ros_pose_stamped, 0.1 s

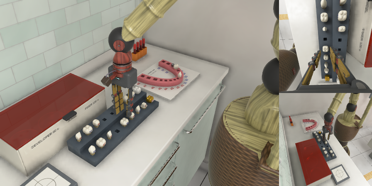R 495 237 103, 0 0 -100, 100 -2 0, 36. Camera 30 828 710, 45 -68 -58, -83 -56 0
pose: {position: {x: 0.4954, y: 0.2368, z: 0.1027}, orientation: {x: -0.713, y: -0.701, z: -0.001, w: 0.001}}
gripper: {position: 0.0356}

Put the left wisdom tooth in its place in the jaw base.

pose: {position: {x: 0.4953, y: 0.2366, z: 0.0951}, orientation: {x: -0.713, y: -0.701, z: -0.001, w: 0.000}}
